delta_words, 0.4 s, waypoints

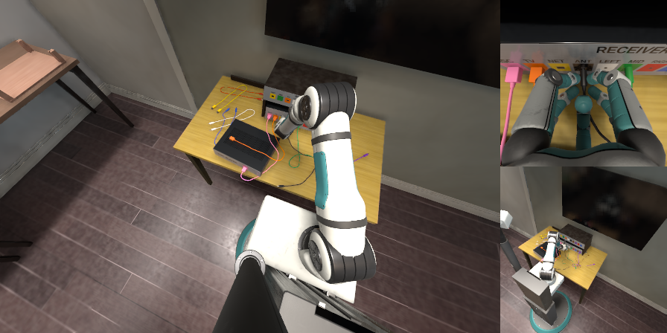R 223 829 666, 25 69 68, 36 58 -73, 23, tips 0 -22 147, 21 -7 147, 9 13 146, 12 -17 93, -15 -5 147. Base. Camera 1637, 0 91 42, 100 0 0

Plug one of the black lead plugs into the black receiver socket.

R right 0 tipaway 0 close 7t500499499i501501501m487484488r500500501l521507487 B500500500
